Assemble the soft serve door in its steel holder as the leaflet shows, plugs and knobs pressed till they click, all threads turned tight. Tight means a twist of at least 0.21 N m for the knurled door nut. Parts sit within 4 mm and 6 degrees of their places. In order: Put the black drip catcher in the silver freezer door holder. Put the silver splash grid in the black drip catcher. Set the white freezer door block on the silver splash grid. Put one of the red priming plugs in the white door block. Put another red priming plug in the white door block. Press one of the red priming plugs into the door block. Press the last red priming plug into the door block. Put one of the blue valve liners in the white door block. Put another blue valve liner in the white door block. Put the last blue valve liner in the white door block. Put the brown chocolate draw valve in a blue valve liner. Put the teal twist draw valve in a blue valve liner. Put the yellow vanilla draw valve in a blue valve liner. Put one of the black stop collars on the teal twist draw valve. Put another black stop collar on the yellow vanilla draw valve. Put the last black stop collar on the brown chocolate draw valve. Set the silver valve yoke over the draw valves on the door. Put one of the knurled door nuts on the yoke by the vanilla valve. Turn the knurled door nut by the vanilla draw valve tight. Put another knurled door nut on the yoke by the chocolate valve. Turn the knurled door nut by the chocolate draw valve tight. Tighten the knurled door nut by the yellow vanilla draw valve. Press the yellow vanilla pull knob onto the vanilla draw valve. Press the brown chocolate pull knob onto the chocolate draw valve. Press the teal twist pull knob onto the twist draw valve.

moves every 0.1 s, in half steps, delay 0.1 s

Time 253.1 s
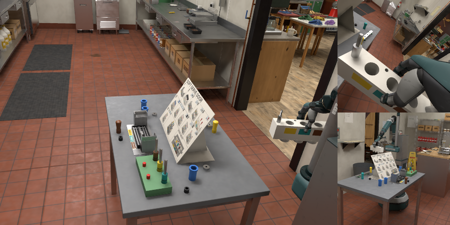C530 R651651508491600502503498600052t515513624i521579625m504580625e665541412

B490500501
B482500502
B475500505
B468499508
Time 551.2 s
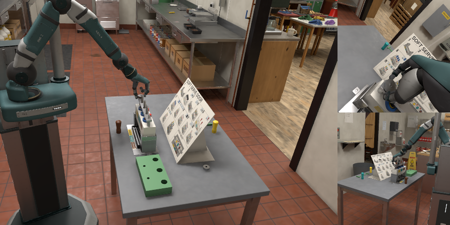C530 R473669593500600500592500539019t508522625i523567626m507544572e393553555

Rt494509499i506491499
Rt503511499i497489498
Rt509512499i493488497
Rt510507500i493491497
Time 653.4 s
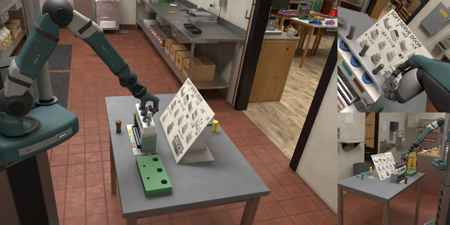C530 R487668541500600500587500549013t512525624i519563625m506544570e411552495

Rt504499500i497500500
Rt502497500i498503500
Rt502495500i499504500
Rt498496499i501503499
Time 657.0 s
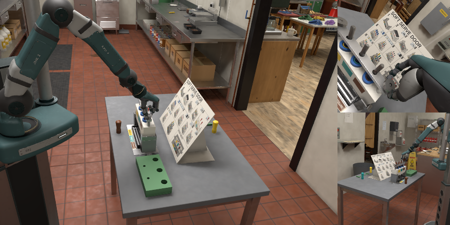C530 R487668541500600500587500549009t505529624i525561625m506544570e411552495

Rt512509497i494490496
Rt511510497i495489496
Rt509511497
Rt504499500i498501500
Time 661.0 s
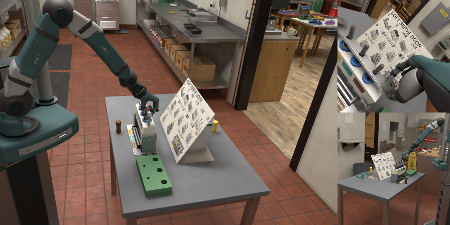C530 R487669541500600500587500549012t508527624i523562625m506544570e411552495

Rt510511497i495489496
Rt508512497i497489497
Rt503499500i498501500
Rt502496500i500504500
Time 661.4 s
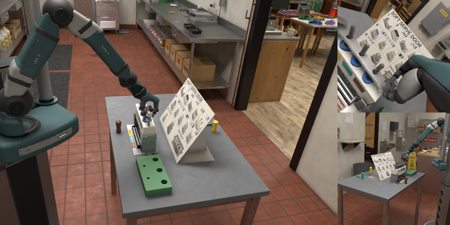C530 R487669541500600500587500549014t516525624i515564625m506544570e411552495

Rt501495500i500505500
Rt496497500i504503500
Rt488500500i510500500
Rt484505500i515495500
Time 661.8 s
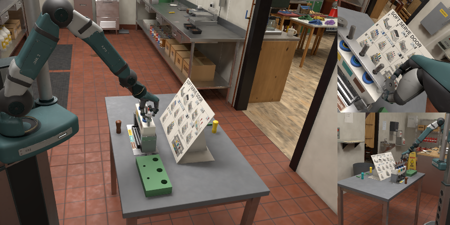C530 R487668541500600500587500549021t514520624i518569625m506544570e411552495

Rt486507500i513493500
Rt494509499i506492499
Rt503511499i498490498
Rt508513499i493488497
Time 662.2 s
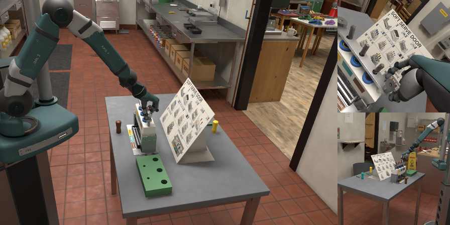C530 R487668541500600500587500549009t499528624i532561625m506544570e411552495

Rt510508500
Rt509506500i494491497
Rt510506499i494491496
Rt510506498i493491496
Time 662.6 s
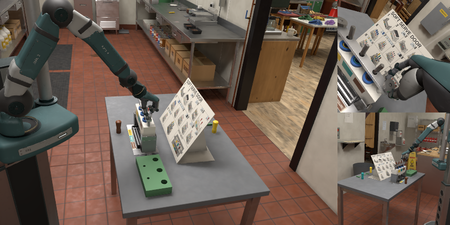C530 R487668541500600500587500549007t503530625i529560625m506544570e411552495

Rt511507498i493491496
Rt511508497i493491496
Rt511509497i493490496
Rt510511497i494489496
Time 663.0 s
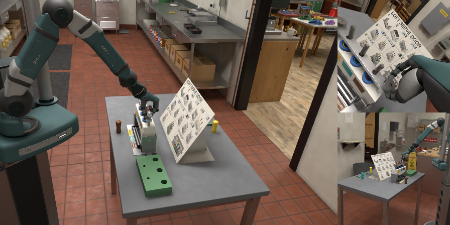C530 R487668541500600500587500549012t509526624i522563625m506544570e411552495

Rt509512497
Rt504500500i498501500
Rt502497500i499503500
Rt501495500i499505500
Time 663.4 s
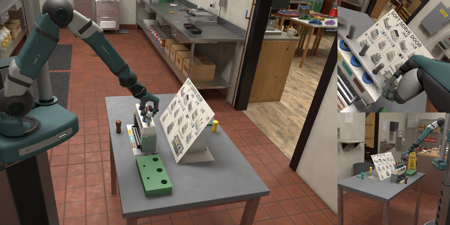C530 R487669541500600500587500549016t516524624i515565625m506544570e411552495

Rt498496500i501503500
Rt492499500i508501500
Rt486503500i514497500
Rt485507500i515493500
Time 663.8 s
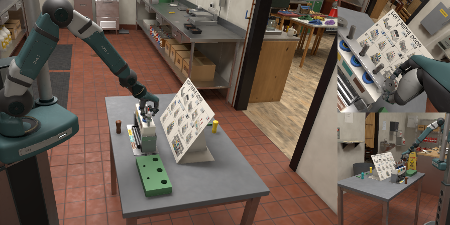C530 R487668541500600500587500549021t511521624i520568625m506544570e411552495

Rt490508500i509492500
Rt499510500i501491499
Rt506512499i494489497
Rt509512498i493488496
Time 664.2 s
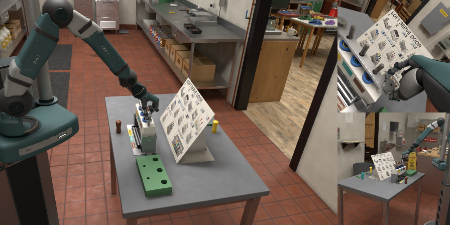C530 R487668541500600500587500549007t500530625i531560625m506544570e411552495

Rt509507499i494490497
Rt510506500i494491497
Rt510506499i493491496
Rt511506498i493491496
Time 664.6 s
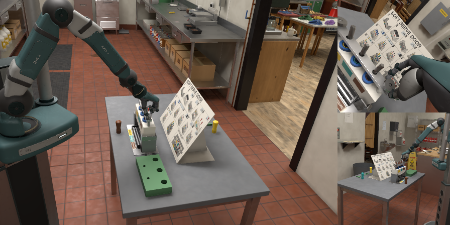C530 R487668541500600500587500549007t503531624i528560625m506544570e411552495

Rt512507498i493491496
Rt512508497i493491496
Rt512510497i494490496
Rt511511497i496489496
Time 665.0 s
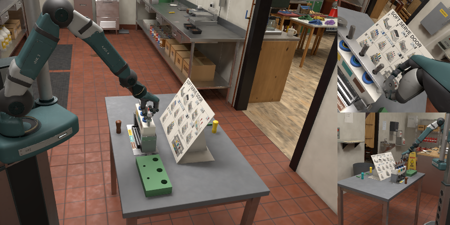C530 R487669541500600500587500549013t509526624i520564625m506544570e411552495

hold
Rt504498500i498502500
Rt502495500i498505500
Rt501495500i499504500
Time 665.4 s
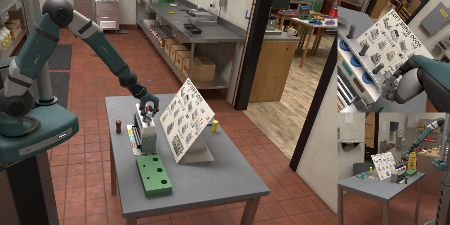C530 R487669541500600500587500549016t516524624i516566625m506544570e411552495

Rt495497500i505502500
Rt487501500i511498500
Rt484506500i515494500
Rt487508500i511493500
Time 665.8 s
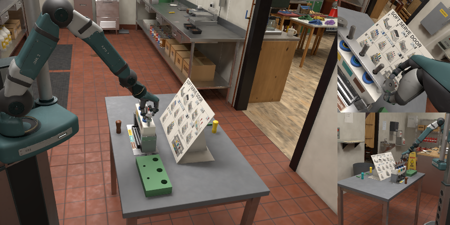C530 R487668541500600500587500549020t507521624i524567625m506544570e411552495

Rt496509500i504492499
Rt504511500i497490498
Rt509512499i494488497
Rt510507499i494490497
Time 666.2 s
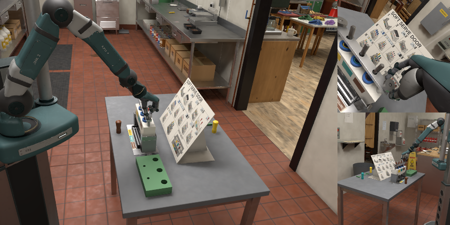C530 R487668541500600500587500549006t501531625i530559625m506544570e411552495

Ri494491497
Rt510506499
Rt510507498i493492496
Rt511508498i493492496
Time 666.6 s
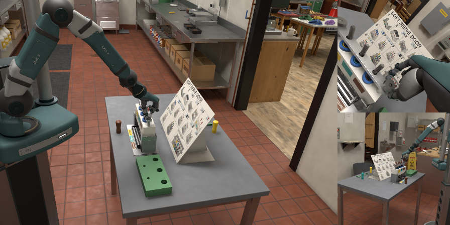C530 R487668541500600500587500549008t504529624i528560625m506544570e411552495

Rt512508498i493491496
Rt512510497i494490496
R498502499t511511497i494489496
Rt510512497
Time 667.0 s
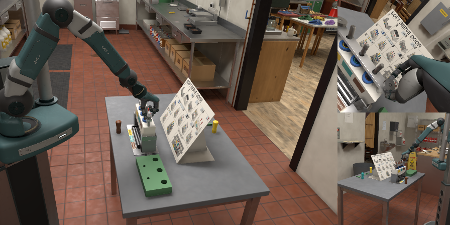C530 R487669541500600500587500549013t511526624i519563625m506544570e411552495

Rt504499500i497501500
Rt503496500i500504500
Rt502495500i500505500
Rt498496500i503503500
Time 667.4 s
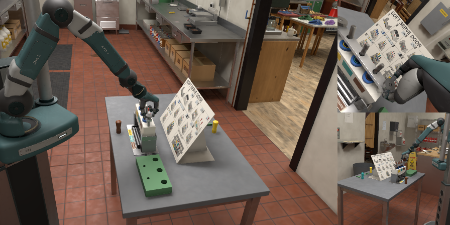C530 R487669541500600500587500549018t516523624i515567625m506544570e411552495

Rt490500500i509500500
Rt484504500i514496500
Rt485507500i514493500
Rt492508499i507492499
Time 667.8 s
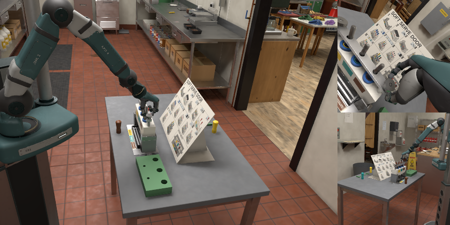C530 R487669541500600500587500549018t504523625i527566625m506544570e411552495

Rt501510499i499490498
Rt508512499i494488497
Rt508511499i493488497
Rt509506500i494491498
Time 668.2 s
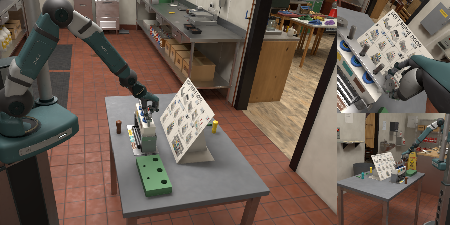C530 R487669541500600500587500549005t502531624i530558624m506544570e411552495

Ri494492497
Rt510506499i493492496
Rt511507498i493492496
Rt512508497i493491496
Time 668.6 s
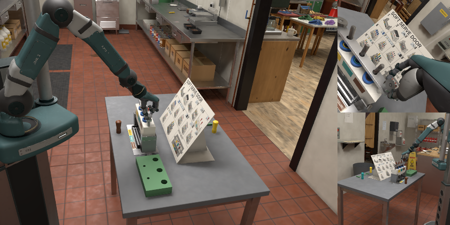C530 R487668541500600500587500549009t504529625i526561625m506544570e411552495

Rt512509497i494490496
Rt511510497i494490496
Rt510511497
hold
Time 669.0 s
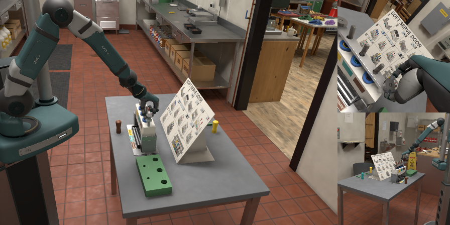C530 R487669541500600500587500549014t513525624i517564625m506544570e411552495

Rt503498500i499502500
Rt501495500i499505500
Rt499495500i500504500
Rt493498500i506502500
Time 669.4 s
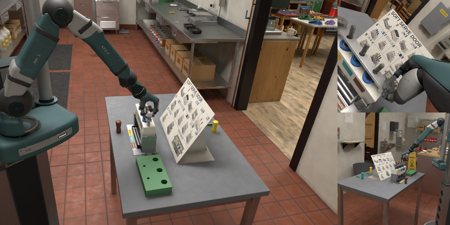C530 R487669541500600500587500549019t516522624i515567625m506544570e411552495

Rt486502500i512498500
Rt484506500i515494500
Rt489508500i511492500
Rt498509500i503491499
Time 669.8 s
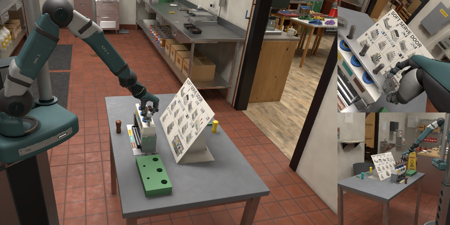C530 R487669541500600500587500549016t501524624i530565625m506544570e411552495

Rt505512499i495489497
Rt509512499i493488497
Rt509507499i494491497
Rt509506499i494491497
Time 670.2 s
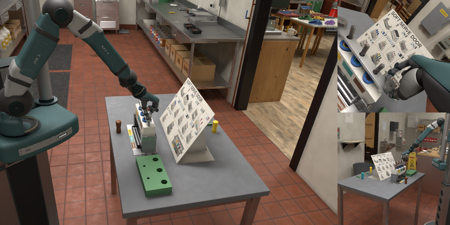C530 R487669541500600500587500549005t502532624i530559625m506544570e411552495

Rt510506499
Rt510507498i493492496
Rt511507498i492492496
Rt512508498
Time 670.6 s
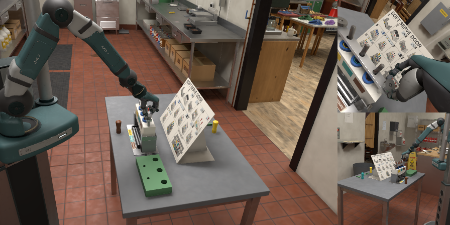C530 R487669541500600500587500549010t505528624i525561625m506544570e411552495

Rt511510497i494490496
Rt510511497i495489496
Ri497489497
Rt503499500i498501500
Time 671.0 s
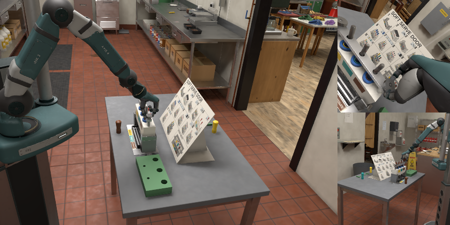C530 R487669541500600500587500549014t515525624i516564625m506544570e411552495

Rt501496500i499504500
Rt501495500i500504500
Rt496497500i504503500
Rt489500500i510500500
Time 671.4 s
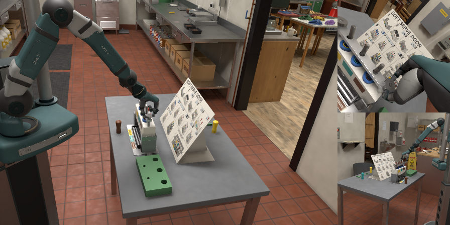C530 R487669541500600500587500549020t516521624i515568625m506544570e411552495

Rt484505500i514495500
Rt486507500i513493500
Rt494508499i506492499
Rt503511499i498490498
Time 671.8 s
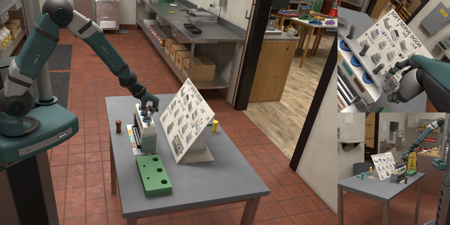C530 R487669541500600500587500549013t499525625i531563625m506544570e411552495

Rt508513499i493488497
Rt510508500
hold
Rt510506499i495491496
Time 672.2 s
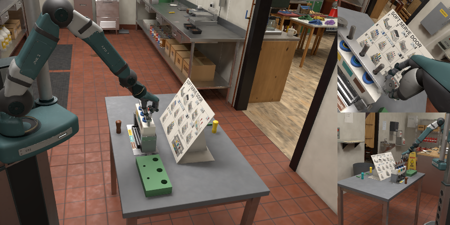C530 R487668541500600500587500549006t502531624i529560625m506544570e411552495

Rt510506498i494491496
Rt511507498i493491496
Rt511508498i492491496
Rt511509497i492490496
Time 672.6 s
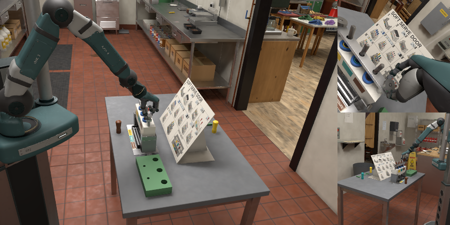C530 R487669541500600500587500549011t507528624i525562625m506544570e411552495

Rt511510497i494489496
Rt509511497
Rt504499500i498500500
Rt502497500i498503500
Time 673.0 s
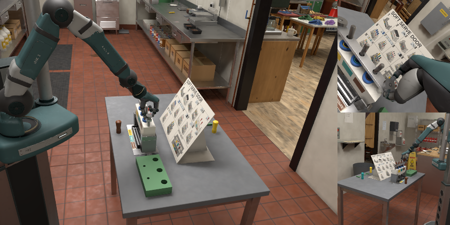C530 R487669541500600500587500549014t515525624i516564625m506544570e411552495

Rt502495500i499505500
Rt498496500i501503500
Rt492499500i508501500
Rt485503500i513497500
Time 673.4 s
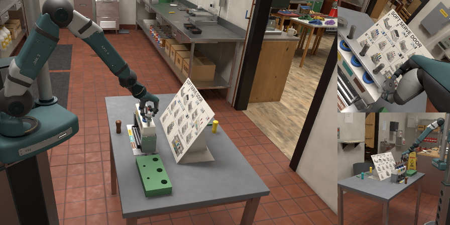C530 R487669541500600500587500549021t515520624i516568625m506544570e411552495

Rt484507500i515493500
Rt490508499i509492499
Rt499510499i501491498
Rt507512499i495489497
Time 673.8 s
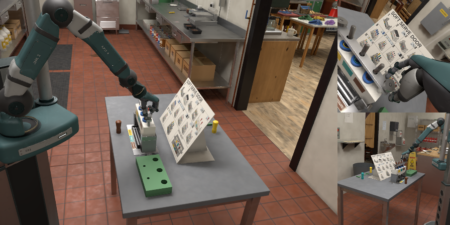C530 R487669541500600500587500549010t499527624i532561625m506544570e411552495

Rt509512499i493488497
Rt510507500i494491498
Rt510506500i494491497
Rt510506499i493491496
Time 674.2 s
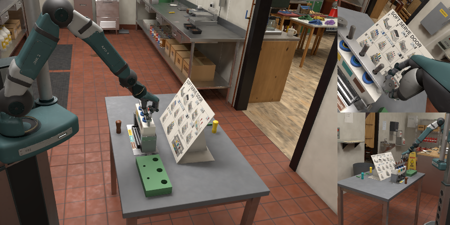C530 R487668541500600500587500549006t502531624i529560625m506544570e411552495

Rt511506498i493491496
Rt512507498i493491496
Rt512508498i493491496
Rt512510497i494490496
